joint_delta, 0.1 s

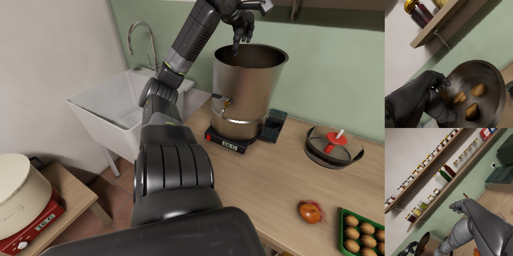R joints 88 36 -17 112 -93 78 -74, 373 -86 657, -5 99 -13, 100 5 -4, 96, tips 15 -12 123, 21 106 124, 4 106 125, -13 107 122, -28 104 102. L joints -13 77 68 105 50 -98 22, 313 659 425, 19 26 -95, -72 -62 -32, 61, tips 15 -9 125, 21 -85 126, 4 -85 126, -12 -86 121, -27 -88 110. Torso joints 312. Camera 22 84 611, 14 73 -67, 98 -21 -3

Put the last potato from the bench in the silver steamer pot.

L504511553566520419522500t500500500i500500500m500500500r500500500l500500500
